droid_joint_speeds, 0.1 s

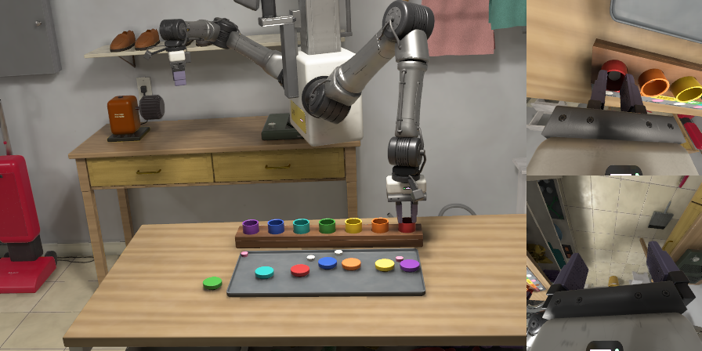R joints 125 51 -101 109 -64 98 -123, 453 -251 330, 0 0 -100, 0 -100 0, 94. L joints 29 143 -108 124 126 -22 20, -45 609 73, -1 0 -100, 96 -29 -1, 24. Torso joints 341. Base. Camera 546 2113 763, -14 -93 -33, -98 18 -8

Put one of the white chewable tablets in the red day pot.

[0.00, 0.00, 0.00, 0.00, 0.00, 0.00, 0.00, 0.00, 0.00, 0.00, 0.00, 0.00, 0.00, 0.00, 0.00, 0.64, 0.000, 0.000, 0.000, 0.00]
